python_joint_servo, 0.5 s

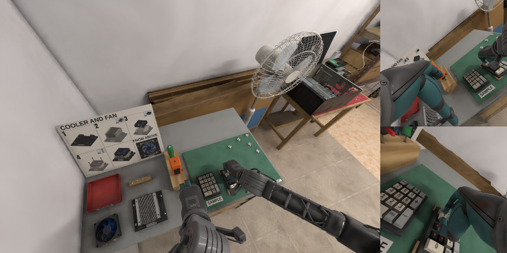R joints 1 54 -36 117 14 -54 49, 436 -258 42, 1 -1 -100, 100 9 1, 4, tips 18 33 106, 18 59 108, 7 45 63, -11 43 56. L joints 7 -5 -60 130 -31 -115 42, 314 -53 248, 0 0 -100, -100 0 0, 96, tips 15 12 123, 21 -106 124, 4 -106 125, -13 -107 122. Torso joints 574. Base. Camera 231 -17 799, 57 -14 -81, -23 -97 0
right.servo_j([0.012, 0.947, -0.631, 2.041, 0.250, -0.937, 0.854])
right.gripper.move(0.004)
right.move_thumb(0.018, 0.033, 0.106)
right.move_index(0.018, 0.059, 0.108)
right.move_middle(0.007, 0.045, 0.063)
right.move_ring(-0.011, 0.043, 0.056)
left.servo_j([0.128, -0.088, -1.050, 2.275, -0.542, -2.008, 0.726])
left.gripper.move(0.096)
left.move_thumb(0.015, 0.012, 0.123)
left.move_index(0.021, -0.106, 0.124)
left.move_middle(0.004, -0.106, 0.125)
left.move_ring(-0.013, -0.107, 0.122)
torso.move(0.574)
base.move(0.000, 0.000, 0.000)

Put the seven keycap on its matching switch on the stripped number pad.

right.servo_j([0.009, 0.929, -0.636, 2.022, 0.230, -0.932, 0.859])
right.gripper.move(0.000)
right.move_thumb(0.018, 0.036, 0.104)
right.move_index(0.019, 0.054, 0.105)
